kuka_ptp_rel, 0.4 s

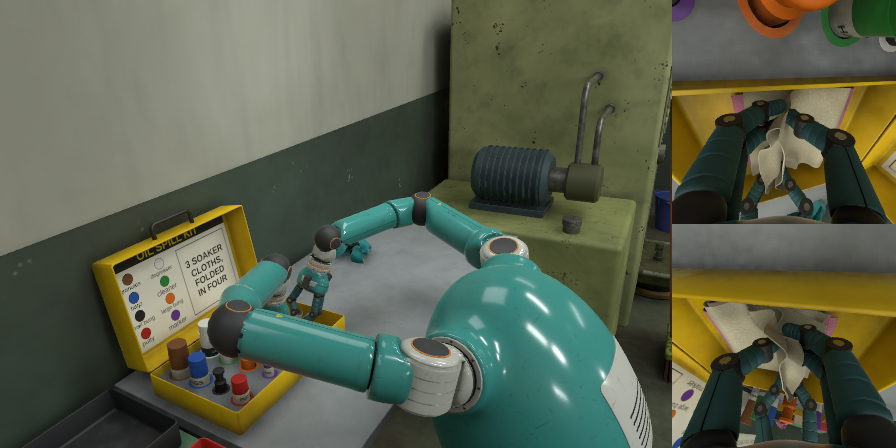R joints 113 61 -78 102 92 -62 -115, 568 -58 897, 24 34 -91, -97 0 -25, 0, tips 0 -9 144, 12 6 146, -12 5 145. L joints 123 54 -87 98 89 -71 -108, 572 60 898, 27 -10 -96, 96 0 27, 0, tips 0 8 144, 12 -5 145, -12 -6 145. Torso joints 383. Base. Camera -197 894 1643, 51 -78 -37, -85 -53 -6

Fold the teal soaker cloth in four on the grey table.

R: GRIP(28.9)
R: SET_thumb({thumb_x 0.0, thumb_y -9.5, thumb_z 2.5})
R: SET_index({index_x 0.0, index_y 9.4, index_z 1.8})
R: SET_middle({middle_x 0.0, middle_y 8.2, middle_z 1.7})
L: GRIP(28.2)
L: SET_thumb({thumb_x 0.0, thumb_y 9.7, thumb_z 1.7})
L: SET_index({index_x 0.0, index_y -9.1, index_z 0.9})
L: SET_middle({middle_x 0.0, middle_y -8.8, middle_z 0.7})
